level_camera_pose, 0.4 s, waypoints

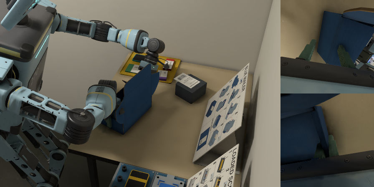R -141 1101 1121, 1 100 0, -57 1 -82, 9. L 4 1046 1330, -33 81 -47, -47 -58 -67, 59. Base. Camera 1131, 0 64 77, 100 0 0
R465775530501600500443501418009 L501761582467581453453442433059 B500500500

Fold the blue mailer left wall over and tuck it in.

R465778530500600500442500418006 L496763575477592468447461424062
